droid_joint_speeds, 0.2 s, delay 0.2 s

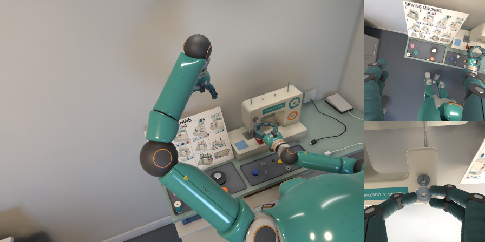R joints 38 32 -45 110 -41 -62 -14, 591 -126 208, 100 -1 0, 1 100 0, 18, tips 0 -20 130, 12 16 130, -12 15 131. L joints 150 70 -91 83 -62 110 -36, 423 230 601, 27 6 -96, 14 -99 -2, 126, tips 0 75 145, 12 -74 147, -12 -74 147. Torso joints 473. Base. Camera -246 401 1136, 75 -13 -65, -30 -94 -17

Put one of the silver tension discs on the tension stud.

[0.02, -0.01, 0.01, -0.07, 0.00, 0.05, 0.03, 0.97, 0.000, 0.000, 0.000, 0.000, 0.000, 0.000, 0.000, 0.000, 0.000, 0.00, 0.00, 0.00, 0.00, 0.00, 0.00, 0.00, 0.00, 0.000, 0.000, 0.000, 0.000, 0.000, 0.000, 0.000, 0.000, 0.000, 0.000, 0.000, 0.000, 0.00]
